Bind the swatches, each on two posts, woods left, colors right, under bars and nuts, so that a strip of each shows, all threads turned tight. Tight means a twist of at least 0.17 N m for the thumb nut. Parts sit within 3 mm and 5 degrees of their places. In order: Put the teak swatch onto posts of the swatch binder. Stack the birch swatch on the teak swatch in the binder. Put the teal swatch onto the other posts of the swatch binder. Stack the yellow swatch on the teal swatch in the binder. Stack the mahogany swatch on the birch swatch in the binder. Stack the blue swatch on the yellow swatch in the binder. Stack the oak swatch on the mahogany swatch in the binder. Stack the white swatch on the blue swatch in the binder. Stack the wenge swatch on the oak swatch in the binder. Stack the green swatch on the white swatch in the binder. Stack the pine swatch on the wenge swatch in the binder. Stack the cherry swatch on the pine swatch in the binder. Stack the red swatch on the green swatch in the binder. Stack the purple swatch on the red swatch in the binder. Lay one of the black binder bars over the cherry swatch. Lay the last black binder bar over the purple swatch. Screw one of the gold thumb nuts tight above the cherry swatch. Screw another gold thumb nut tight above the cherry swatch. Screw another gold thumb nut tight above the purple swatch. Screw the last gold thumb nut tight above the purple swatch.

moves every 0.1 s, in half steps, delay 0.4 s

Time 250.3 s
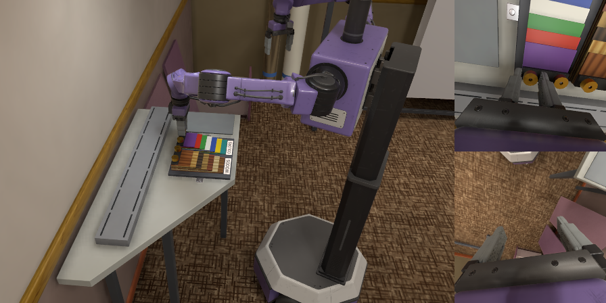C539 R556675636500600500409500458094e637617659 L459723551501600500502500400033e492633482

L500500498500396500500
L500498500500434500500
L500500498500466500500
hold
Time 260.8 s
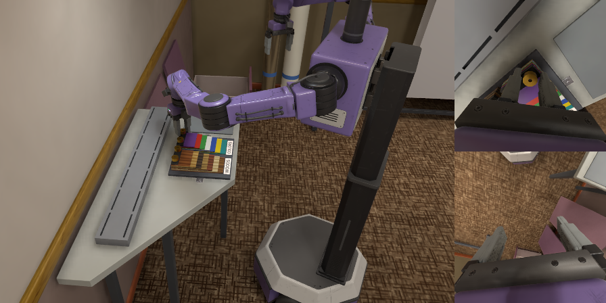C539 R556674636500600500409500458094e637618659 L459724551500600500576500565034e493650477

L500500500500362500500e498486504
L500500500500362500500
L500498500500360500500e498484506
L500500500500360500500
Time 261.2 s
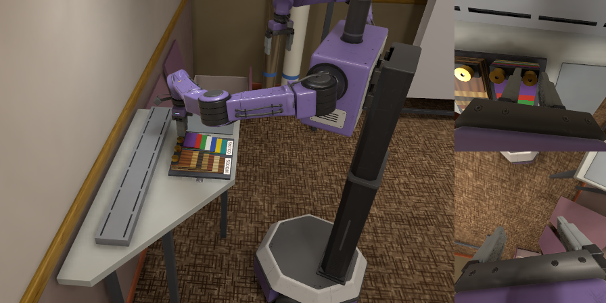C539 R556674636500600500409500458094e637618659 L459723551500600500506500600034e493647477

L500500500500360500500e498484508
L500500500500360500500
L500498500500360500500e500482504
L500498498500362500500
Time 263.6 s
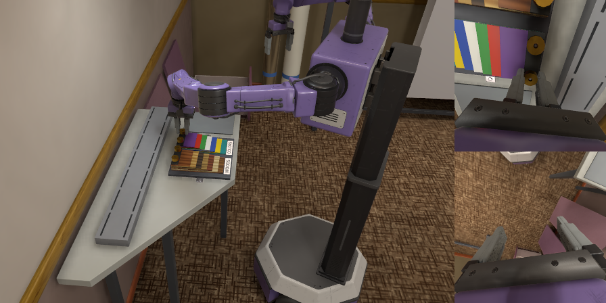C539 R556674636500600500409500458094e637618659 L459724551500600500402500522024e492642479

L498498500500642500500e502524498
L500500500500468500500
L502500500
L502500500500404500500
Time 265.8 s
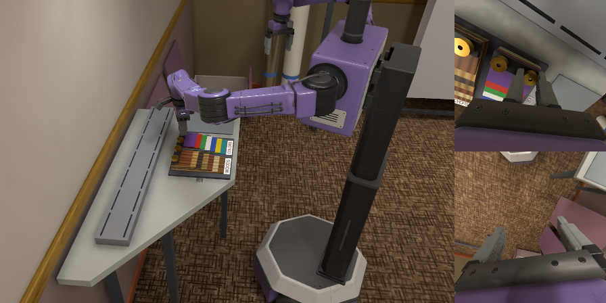C539 R556675636500600500409500458094e637618659 L459724551500600500476500597025e493646478

L500492500
L500480500
L506456500e498484490
L516430499e499472480
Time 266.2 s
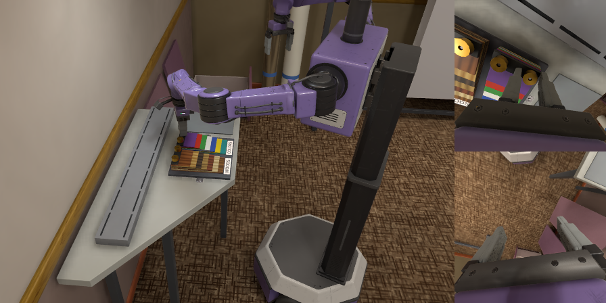C539 R556675636500600500409500458094e637618659 L459723551500600500477500597033e493646478

L528404497500500500540e499458472
L540388498500500500540e499450470
L544386498500500500540
L544394498500500500529
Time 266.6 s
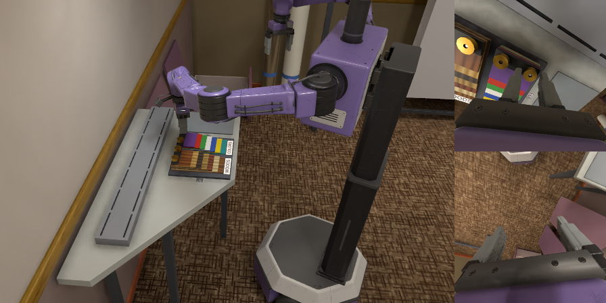C539 R556675636500600500409500458094e637618659 L460719551500600500477500597033e493644477

L532420497
L520454499
hold
hold
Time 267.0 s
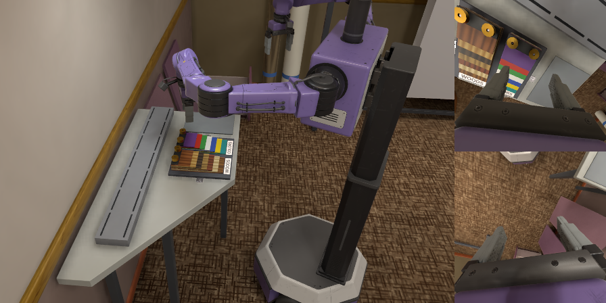C539 R556674636500600500409500458094e637618659 L466701551500600500477500597089e493637473

hold
hold
hold
hold
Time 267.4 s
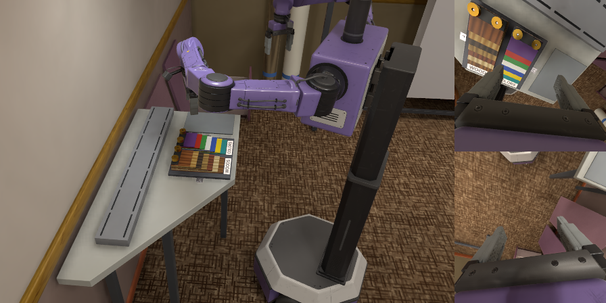C539 R556675636500600500409500458094e637618659 L469693551500600500477500597094e493631471

hold
hold
hold
hold
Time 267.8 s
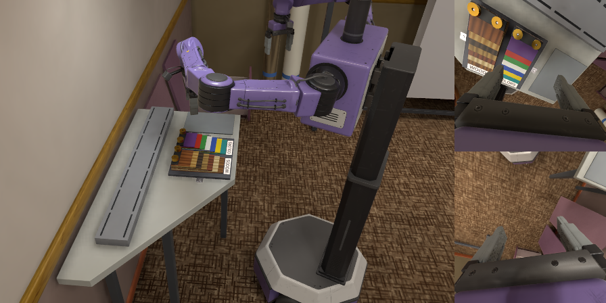C539 R556674636500600500409500458094e637618659 L469693551500600500477500597094e493631471

hold
hold
hold
hold
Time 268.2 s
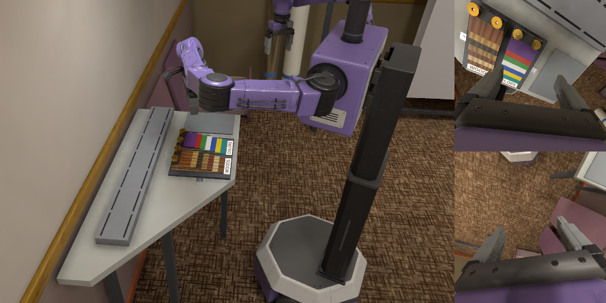C539 R556675636500600500409500458094e637618659 L469693551500600500477500597094e493631471

done
